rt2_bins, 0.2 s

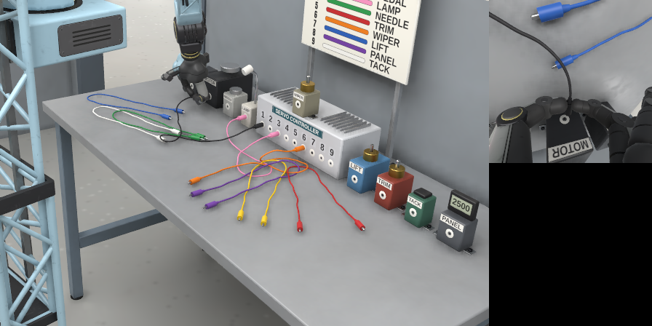R 815 399 42, 29 24 -93, 9 96 27, 5, tips 0 -17 157, 30 126 156, 0 11 159, -30 122 159. Camera -596 -1159 866, 65 61 -45, 70 -72 4

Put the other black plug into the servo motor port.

0 138 124 122 121 131 133 255 128 128 128 128 128 128 128 128 128 128 128 128
